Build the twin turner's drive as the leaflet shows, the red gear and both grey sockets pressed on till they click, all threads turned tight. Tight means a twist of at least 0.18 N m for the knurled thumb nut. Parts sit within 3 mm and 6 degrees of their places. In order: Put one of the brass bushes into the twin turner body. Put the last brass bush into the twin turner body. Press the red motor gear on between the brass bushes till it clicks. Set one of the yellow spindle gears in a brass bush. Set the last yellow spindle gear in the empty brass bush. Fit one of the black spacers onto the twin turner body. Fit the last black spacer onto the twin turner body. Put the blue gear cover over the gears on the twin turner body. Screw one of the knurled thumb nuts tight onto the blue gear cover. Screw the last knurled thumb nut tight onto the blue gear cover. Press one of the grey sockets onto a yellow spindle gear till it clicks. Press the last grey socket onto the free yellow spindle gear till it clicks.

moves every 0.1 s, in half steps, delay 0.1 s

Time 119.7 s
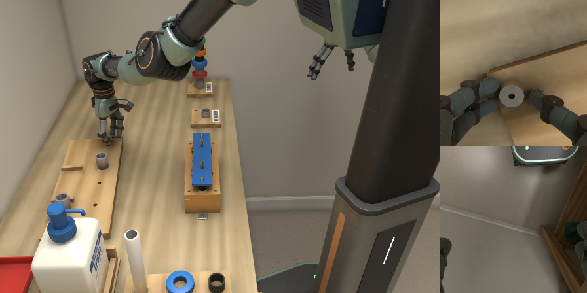C537 R591642545500600500407500463126t500425646i512574647m488574647e617609474 L418679502500600500476500403033t500525645i512476647m488476647e470590450

Lt500495500m500505500
Lt500495500i500505500m500505500
Lt500495500i500505500m500505500
Lt500495500i500505500m500505500
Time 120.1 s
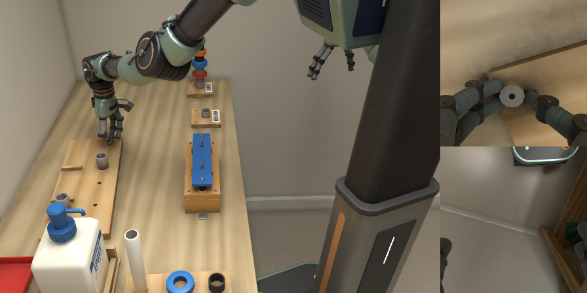C537 R591642545500600500407500463126t500425646i512574647m488574647e617609474 L418679502500600500476500403022t500520645i512481647m488481647e470590450

Lt500501500i500500499m500505500
Lt500497499i500503499m500502499
Lt500491497i500507498m500505498
Lt500488496i500509498m500505498
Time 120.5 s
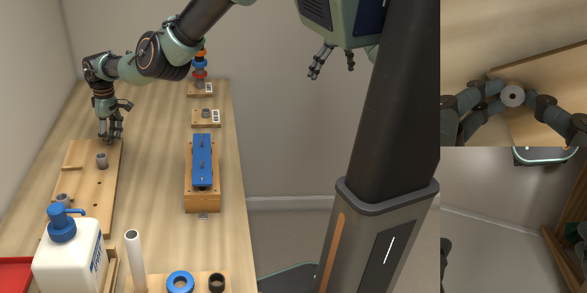C537 R591642545500600500407500463126t500425646i512574647m488574647e617609474 L418679502500600500476500403019t500520646i512482647m488484647e470590450

L501490498i500508497m500506498
L503478497i500509497
L511462488500496500500m500507498
L528452477500490500500
